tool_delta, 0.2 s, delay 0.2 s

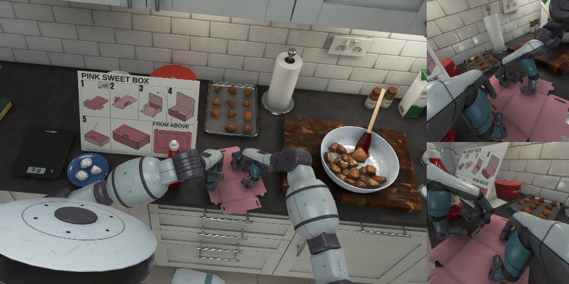R 177 1210 768, -41 89 -21, -45 0 89, 25, tips 24 26 133, 25 89 135, 8 54 93. L 95 1179 739, 24 97 -6, -28 0 -96, 24, tips 24 -27 133, 25 -89 135, 8 -54 93. Camera 2121, 6 79 61, 100 -7 0

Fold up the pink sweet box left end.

R498499503500500500501t498500500i499502502m501500500 L491504499501492510501t500500501i500500500m500500501
